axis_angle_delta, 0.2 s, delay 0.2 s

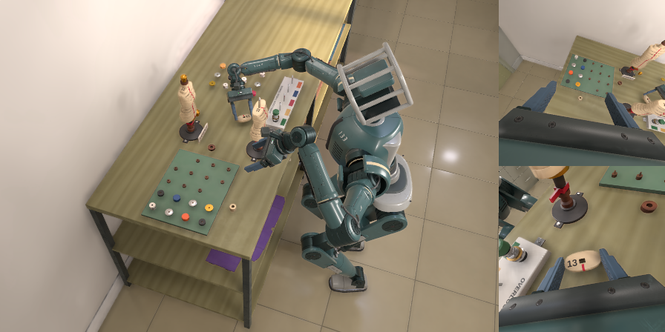R 512 -274 41, -25 68 -69, 94 35 0, 64. L 433 258 397, 72 -13 -68, -17 -98 0, 91. Base. Camera 364 1243 1585, 5 -62 -78, -100 -8 0

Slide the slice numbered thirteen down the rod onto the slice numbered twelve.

right position: -1.2 0.2 4.7; rotation: 0.01 0.02 -1.00 15.6; gripper: 5.5
left position: 0.0 0.0 0.0
base: 0.0 0.0 0.0
